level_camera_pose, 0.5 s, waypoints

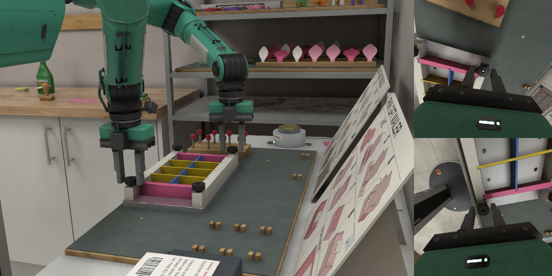R -182 336 960, -1 100 0, 94 1 -33, 37. L 54 334 1177, 0 100 0, 98 0 -20, 37. Base. Camera 1231, -1 25 97, 100 4 0
R455584490499600500594501467037 L514583544500600500598500480037 B500500500

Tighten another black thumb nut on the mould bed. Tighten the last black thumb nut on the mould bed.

R454584490499600500594501467000 L514584544500600500598500480000 B500499500
